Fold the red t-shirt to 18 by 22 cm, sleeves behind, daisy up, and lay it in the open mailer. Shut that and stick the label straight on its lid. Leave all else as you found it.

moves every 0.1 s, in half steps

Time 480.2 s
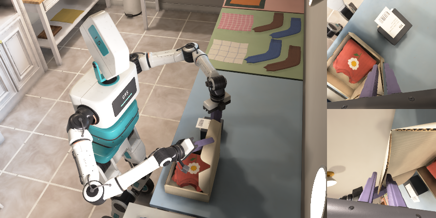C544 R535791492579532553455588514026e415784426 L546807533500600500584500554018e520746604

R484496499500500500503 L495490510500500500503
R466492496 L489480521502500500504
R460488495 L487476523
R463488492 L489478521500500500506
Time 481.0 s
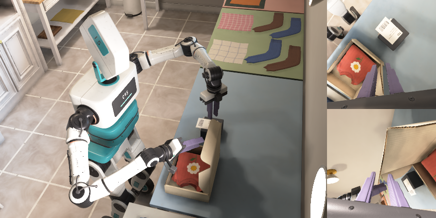C544 R522786489579532553455588514036e403781422 L542799541500600500584500554028e519742611

R489488483496496504500 L498482506498492502500
R493488480491496509505 L500482502498486504504
R495486478485494511500 L500482500496476506500
R496484474479492513504 L502482498495470508504
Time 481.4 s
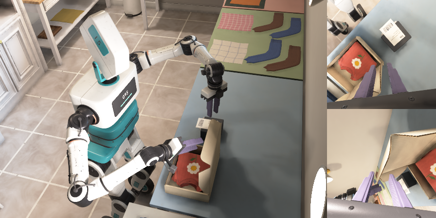C544 R521784484574541553449586505045e403777421 L542795541497600497576504565036e518740612

R496482474477490515500 L506480498493468508500
R496482472477490517505 L506482496493468508504
R496484472479490517500 L508484496493466508500
R498486470479492517504 L508484496493466508504
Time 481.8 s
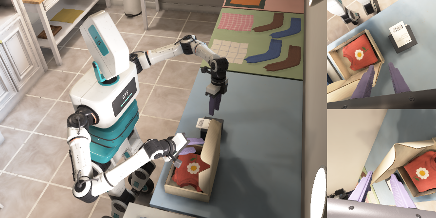C544 R520780478564558549439578487054e410770421 L544791540492599490556512582044e518740613

R498490470477492515500 L510486495495468508500
R500494470477492515504 L510490495495468508504
R502500468479492515500 L510496493492466506500
R506506466479490517503 L512500493492466506504
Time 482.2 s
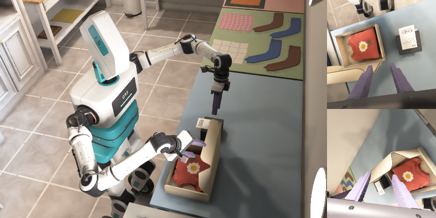C544 R520779471553573542432567470061e418763423 L546789539490598483533520592052e518740614

R510510463477490517500 L514502493495468508500
R516512461477492515503 L520504493495468508504
R519516459477492515500 L521506491493468508500
R522518461477492515503 L521506489493466508505
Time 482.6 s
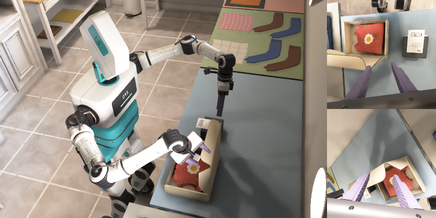C544 R524782462540585533427552455067e428756428 L550790537488596475508526596061e518742615

R522518465477492515500 L521506489493466508500
R520518467477492515503 L519508487492468506504
R516518475479492515500 L515510489494468506500
R513520483483492513500 L511512489495470508500
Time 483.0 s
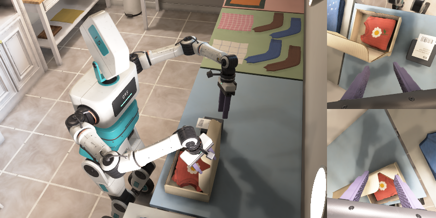C544 R528786456528594521426535443070e438751435 L554792535490594468482530594065e518744616

R513526491493494510500 L507514490494478506500
R514532499502496508500 L501518490496486504503
R512538503508498505500 L499524488498494504500
R510542505508498505500 L497530486
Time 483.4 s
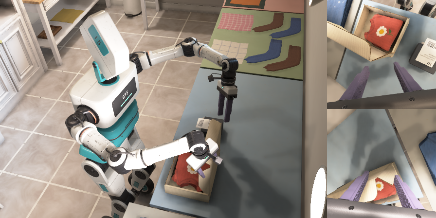C544 R530793456521595523425531441070e444752440 L554797532489593465472531591068e519746617

R508544507508496505500 L497534484498502502500
R506546508508496505500 L497538484498502504500
R504544506506498506500 L497536486
R502540506506498506500 L495534490500502502503
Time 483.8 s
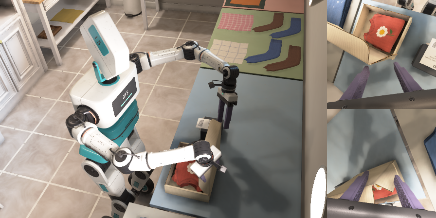C544 R532803457516594529425531441070e447756443 L553805529487593464473531591068e520750615

R498536506506498506500 L498532494e500504498
R498536506506498504500 L498532494e500506500
R498536506506498504500 L496530496
R496534506506498504500 L494530496
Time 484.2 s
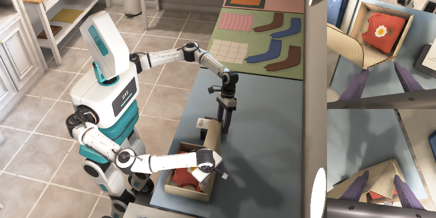C544 R531811459512593534425532441070e449760445 L553812528486592464473531591071e520752614

R494534506504498504500 L494530498
R494532506504498504500 L494528500
R496520504 L496518500
R498508502502498502500
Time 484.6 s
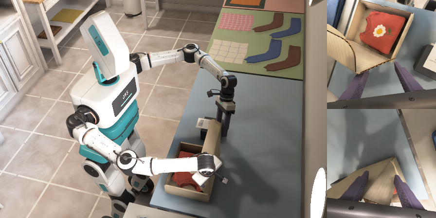C544 R530816460510592537426532441070e450763446 L552816528487592464473531591071e520754615

hold
R500498500500500500500
hold
hold
